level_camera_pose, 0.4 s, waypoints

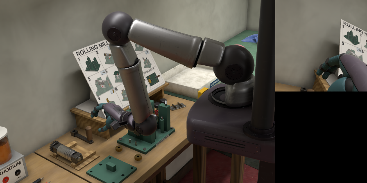R -194 664 1176, -66 67 35, -35 -68 65, 47, tips 15 16 125, 24 77 126, 6 78 125, -10 40 66, -21 39 60. Camera 798, -3 42 91, 100 6 0
R451666544434567535465432565047t500500500i500500500m500500500r500500500l500500500

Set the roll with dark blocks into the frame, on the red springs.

R436669539466591522511481598047r500501500l500500499
